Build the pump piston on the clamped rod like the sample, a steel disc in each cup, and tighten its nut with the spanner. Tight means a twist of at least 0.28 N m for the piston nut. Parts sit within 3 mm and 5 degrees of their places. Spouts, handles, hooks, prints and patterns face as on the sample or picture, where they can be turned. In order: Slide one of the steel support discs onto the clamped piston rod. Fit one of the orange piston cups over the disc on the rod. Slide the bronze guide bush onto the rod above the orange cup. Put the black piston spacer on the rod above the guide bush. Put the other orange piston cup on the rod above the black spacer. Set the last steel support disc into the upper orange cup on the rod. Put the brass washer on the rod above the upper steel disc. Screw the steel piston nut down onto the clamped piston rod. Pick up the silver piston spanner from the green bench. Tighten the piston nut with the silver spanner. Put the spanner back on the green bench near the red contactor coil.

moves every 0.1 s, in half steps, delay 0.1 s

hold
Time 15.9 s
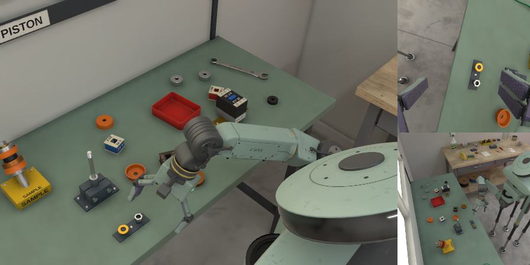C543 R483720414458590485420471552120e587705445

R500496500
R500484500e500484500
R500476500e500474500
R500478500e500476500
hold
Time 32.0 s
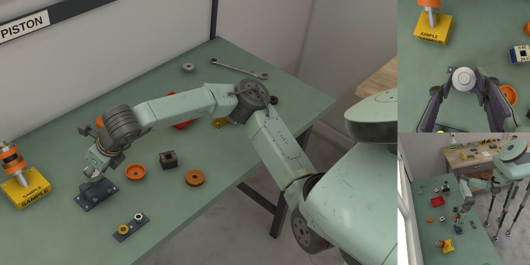C543 R441722448461589525554500584042e540687480

hold
hold
hold
hold
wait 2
R500486500500500500519
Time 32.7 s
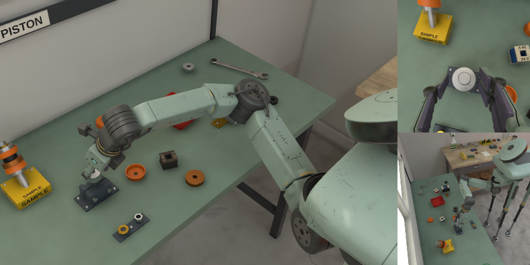C543 R441722448461589525554500584057e540687480

R500468500
R500442500
R500420500e494470484
R500408500
R499410502
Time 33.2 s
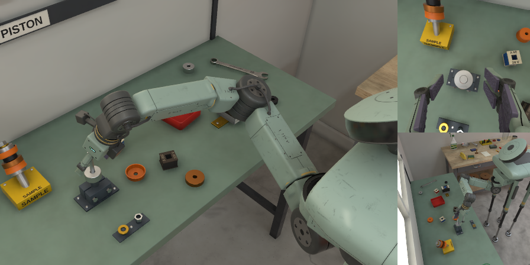C543 R441710448461589525554500584076e539682477

R499432513
R498462525500502500500
R495500550500504500500
R495526572
R494540593502504501500
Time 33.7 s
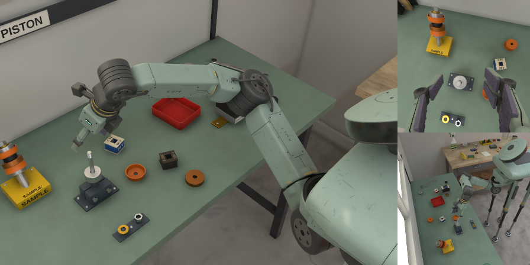C543 R440696456462589525555500583076e540677476

R493544600501506503500
R493546602500506500500
R491546601500504500500
R490544603500506500500
R493544602
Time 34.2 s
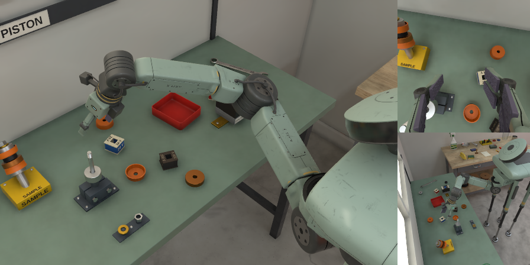C543 R438708483463589527559500581076e545685482

R493544602502504501500
R493546600502506501500
R492546603502506501500
R492546599500506500500
R493552582
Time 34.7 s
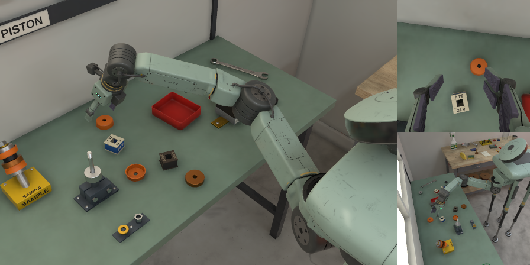C543 R436720511465589529562500578076e543693483

R494558559501502503500
R495550533501502503500
R497534512502502501500
R500516500
hold
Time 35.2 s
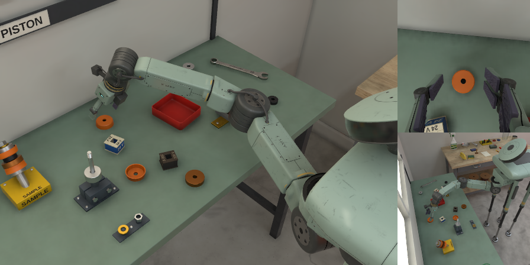C543 R436732522465589529564500577076e543699485

hold
hold
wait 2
R498500499
hold
hold
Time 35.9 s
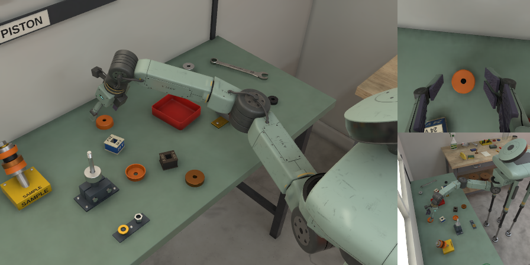C543 R435733522465589530564500577076e543699485

hold
hold
R501500498
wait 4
R500500500500498500500
hold
hold
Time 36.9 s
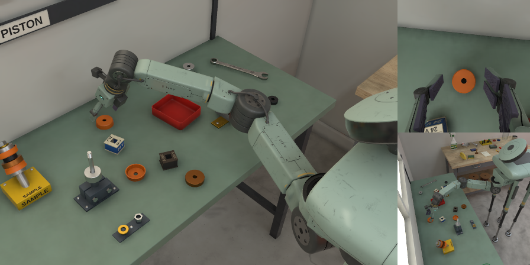C543 R436733522464589529563500577076e543699485

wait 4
R500500500498502499500
hold
R500500500500500500500
hold
hold
